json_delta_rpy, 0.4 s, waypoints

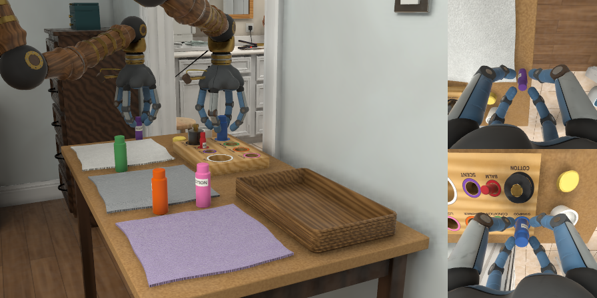R 757 133 76, 0 0 -100, 70 71 0, 49, tips 0 -35 179, 34 0 179, 0 34 179, -35 0 179. L 558 346 67, 0 0 -100, -71 70 0, 44, tips 0 32 179, 32 0 179, 0 -32 179, -32 0 179. Base. Camera 161 -1192 408, 40 88 -27, 91 -42 0

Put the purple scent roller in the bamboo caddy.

{"right": {"position": {"x": 0.1, "y": 0.1, "z": 0.3}, "thumb": {"thumb_x": 0.0, "thumb_y": 0.7, "thumb_z": 0.1}, "index": {"index_x": 0.1, "index_y": 0.0, "index_z": 0.0}, "middle": {"middle_x": 0.0, "middle_y": 0.1, "middle_z": 0.0}, "ring": {"ring_x": -0.1, "ring_y": 0.1, "ring_z": 0.0}}, "left": {"position": {"x": -0.1, "y": -0.4, "z": -8.7}, "rotation": {"roll": 0.1, "pitch": 0.0, "yaw": 0.0}, "grip": 0.22, "thumb": {"thumb_x": 0.0, "thumb_y": 0.1, "thumb_z": 0.0}, "index": {"index_x": 0.1, "index_y": 0.0, "index_z": 0.0}, "middle": {"middle_x": 0.0, "middle_y": -0.1, "middle_z": 0.0}, "ring": {"ring_x": -0.1, "ring_y": 0.0, "ring_z": 0.0}}, "base": {"forward": 0.0, "left": -0.1, "turn_left": 0.0}}
